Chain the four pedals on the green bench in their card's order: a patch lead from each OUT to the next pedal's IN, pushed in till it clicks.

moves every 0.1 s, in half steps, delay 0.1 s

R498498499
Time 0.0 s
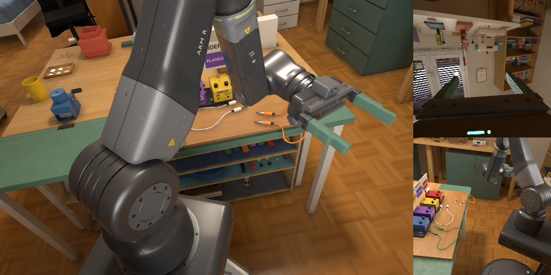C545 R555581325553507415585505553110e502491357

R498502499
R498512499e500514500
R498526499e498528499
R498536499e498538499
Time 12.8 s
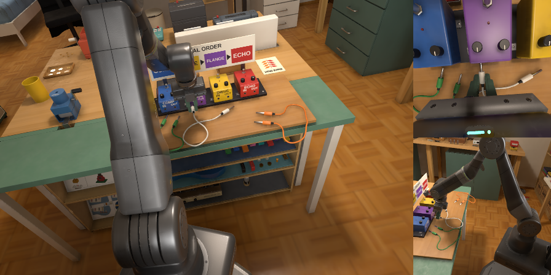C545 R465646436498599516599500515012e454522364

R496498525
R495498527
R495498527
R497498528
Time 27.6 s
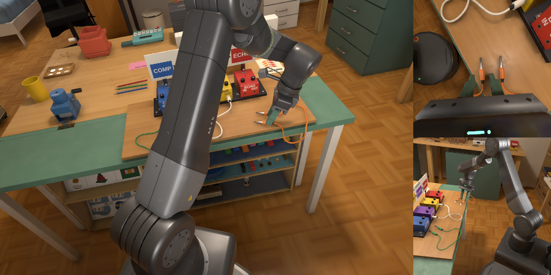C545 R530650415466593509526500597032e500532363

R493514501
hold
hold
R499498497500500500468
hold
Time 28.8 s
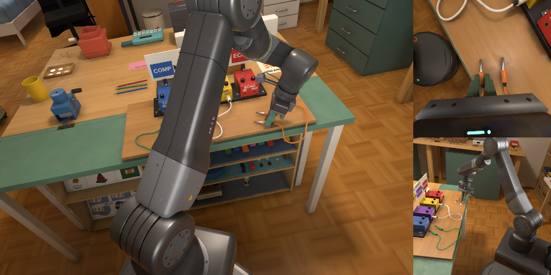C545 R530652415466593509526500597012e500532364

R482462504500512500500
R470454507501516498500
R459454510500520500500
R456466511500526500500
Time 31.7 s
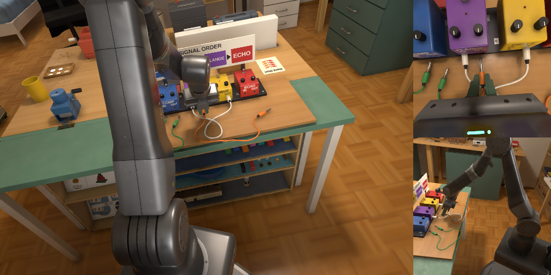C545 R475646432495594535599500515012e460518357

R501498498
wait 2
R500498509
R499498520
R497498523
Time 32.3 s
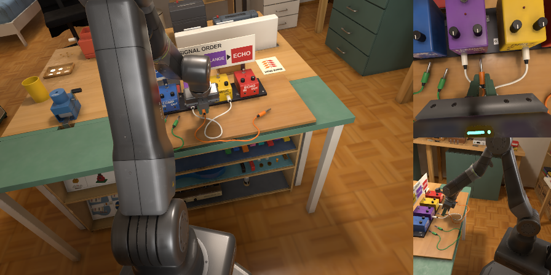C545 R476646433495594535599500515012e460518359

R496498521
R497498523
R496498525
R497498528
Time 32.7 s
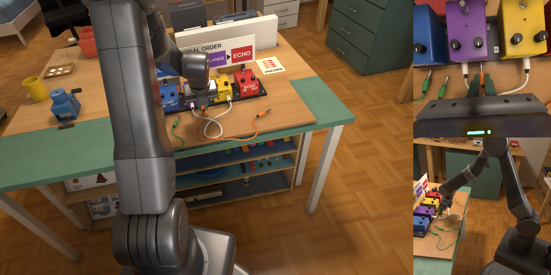C545 R475646438495594535599500515012e460520362

R496498529
R496498529
R496498529
R498498521
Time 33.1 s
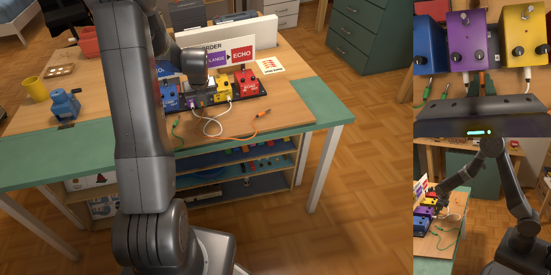C545 R474646443495594533599500515012e459522364

hold
hold
R501496507
R501498498
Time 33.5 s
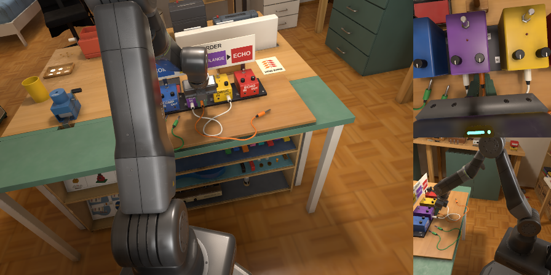C545 R474646443495594533599500515012e459522364

R502498496
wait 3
R502496496
hold
hold
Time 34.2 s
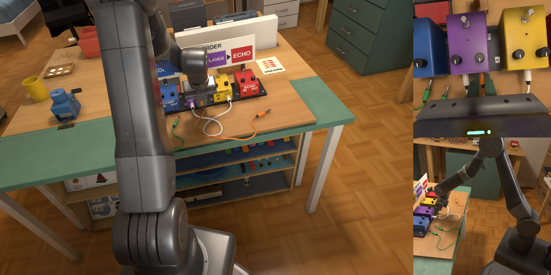C545 R474646443495594534599500515012e459522364

R502496496502500501520
hold
hold
hold
hold
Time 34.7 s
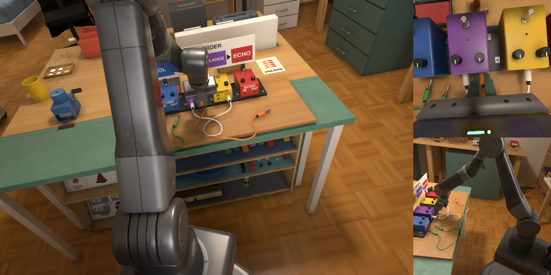C545 R474646443494594534599501515018e459522364

hold
hold
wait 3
R498500499
hold
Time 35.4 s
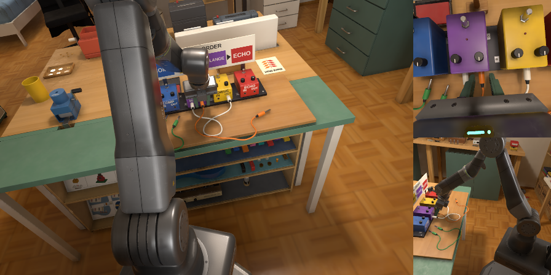C545 R474646443494594535599500515032e459522364

hold
hold
R502480492
R505462485
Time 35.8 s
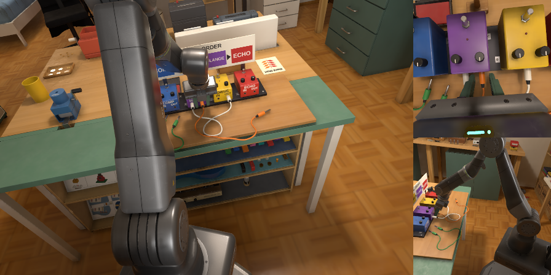C545 R474645443494594535599500515032e459521362

R511458479501502498500
R516464477501506498500
R523470478500518500500
R529476479500532500500
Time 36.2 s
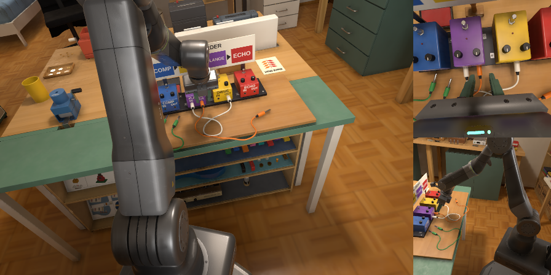C545 R478637438497593536600500508032e460516355

R544476471503546499500
R562472462503556499500
R575476459503562499500
R580484462502564496500
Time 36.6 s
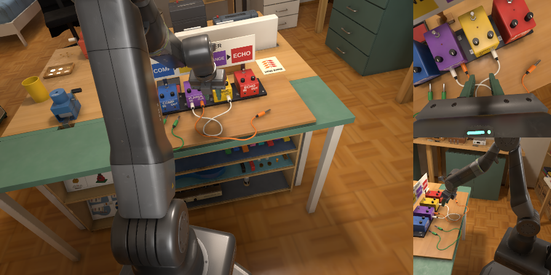C545 R491632431512593535595500468032e462513348

R580494467502562496500
R576502474503560499500
R568512481503554499500
R558516487503546499500
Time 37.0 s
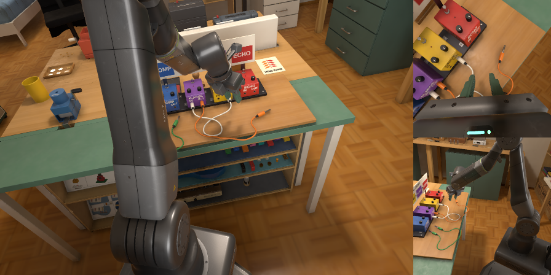C545 R505631426526592528575499434032e464513348

R559520490503546499500
R558524491501546498500
R545522496501538498500
R529514497501526498500
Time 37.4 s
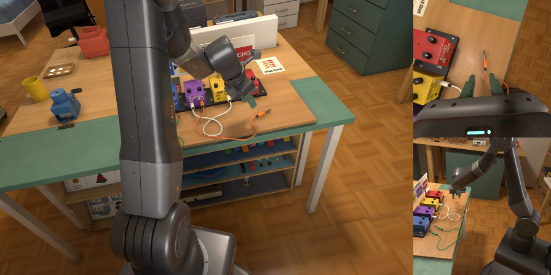C545 R519637424535592518546500411032e470518356

R514506498501512498500
hold
hold
R499498497
hold
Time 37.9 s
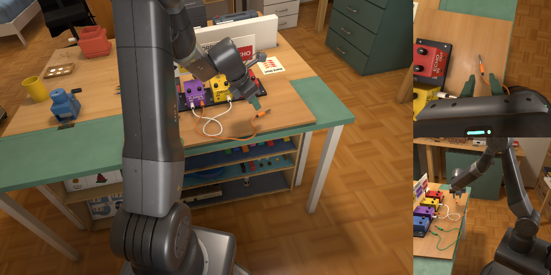C545 R521638424537591516541500409032e471519357

hold
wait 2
R506516501499496502500
R515536505498492504500
R521548508500488504500
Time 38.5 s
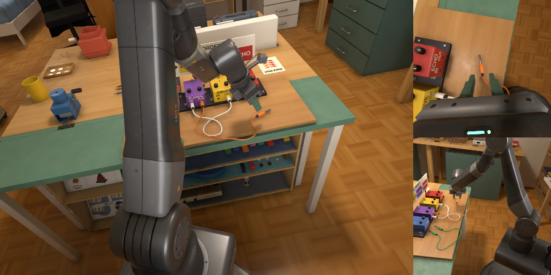C545 R523642425535592517544499410032e473521360

R519548507500488504500
R515540505498494504500
R511530505
R504514502
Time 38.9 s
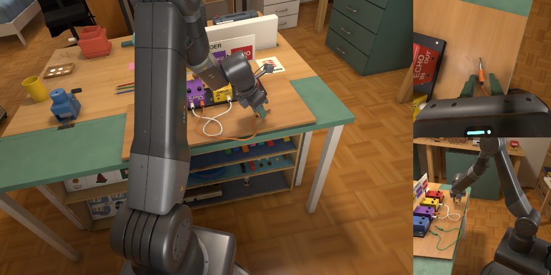C545 R526651427532593518548500413032e477526367

hold
R499498497
R500498500500500500468
hold
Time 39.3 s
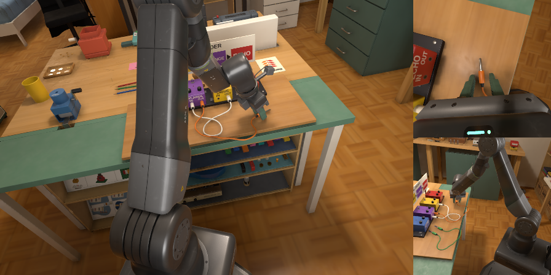C545 R526652427532593518548500413032e478526367

hold
hold
hold
hold
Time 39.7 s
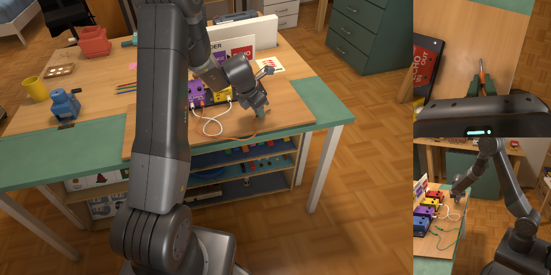C545 R526652427532593518548500413012e478526367

hold
hold
R497482501500492500500
R495464504500484500500
R495458506500482500500
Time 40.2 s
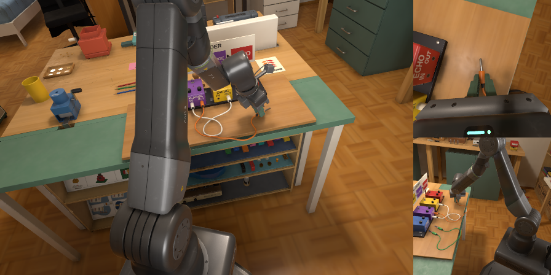C545 R526648427531593519554500416012e477524364

R494462508500478500500
R492472507500474500500
R492482507500472500500
R492490512500462500500
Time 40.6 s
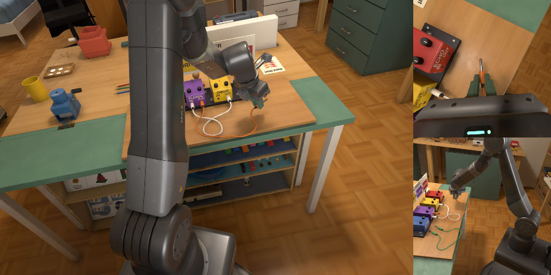C545 R525642429527593525569500427012e476521360

R489496512500450500500
R486498513502444501500
R486498515502442501500
R485498517500442500500
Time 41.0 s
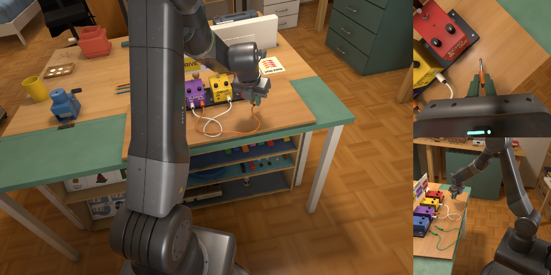C545 R522642432516593533589500455012e477521359

R486500515498442499500
R487502512500446500500
R489502508500454500500
R490504506500466500500
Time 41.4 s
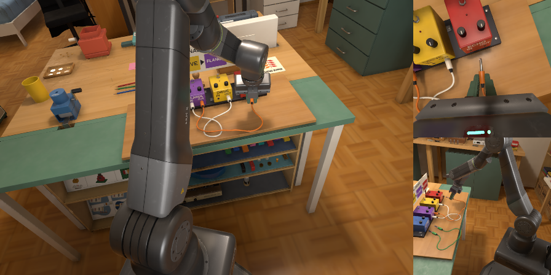C545 R519642436500593537600500499012e480522360

R492506507500476500500
R495514511500482500500
R495520511500486500500
R497514505501492498500
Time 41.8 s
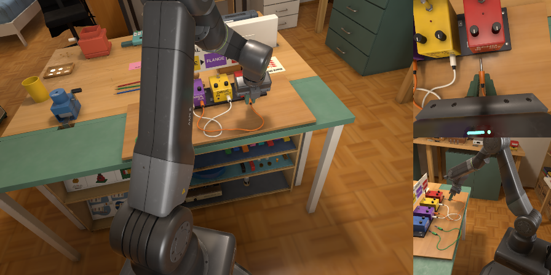C545 R518646438494593536599501514012e482525363

hold
R498498499
R498498499
hold
hold
